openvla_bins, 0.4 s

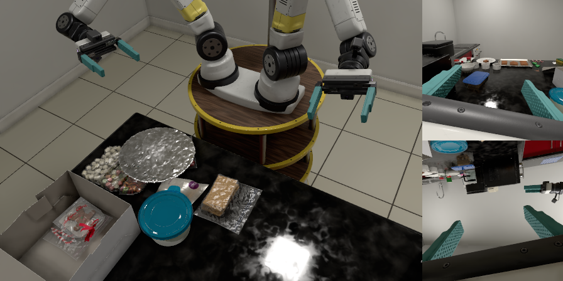R -269 -224 1031, 70 55 -46, 71 -48 51, 110. L 296 -62 835, -42 73 -54, -85 -9 52, 110. Camera 908, -8 -68 -73

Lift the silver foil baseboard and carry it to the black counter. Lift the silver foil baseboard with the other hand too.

128 129 133 127 124 130 162 122 130 127 132 129 129 162
